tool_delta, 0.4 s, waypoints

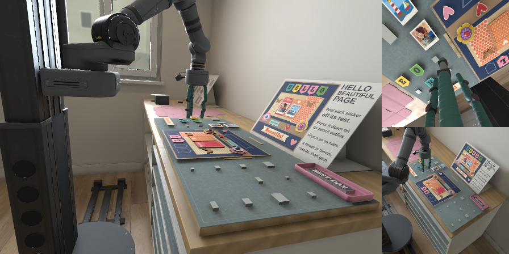R 24 175 924, -1 100 0, 35 1 -94, 62. Base. Camera 251, 2 25 97, 100 -7 0

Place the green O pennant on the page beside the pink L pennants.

R548433503501501596500 B500499500
